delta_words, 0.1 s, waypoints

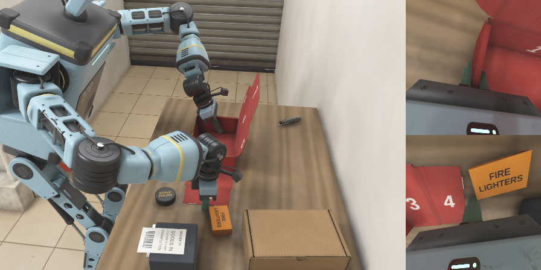R 11 780 737, -5 100 -4, 6 -3 -100, 0. L 73 776 1145, 47 88 -5, -12 0 -99, 9. Base. Camera 799, 0 58 82, 100 -1 0

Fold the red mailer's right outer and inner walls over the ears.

R right 3 down 4 tipaway 0 L right 2 down 17 away 1 tipright 2 close 2 B500500500
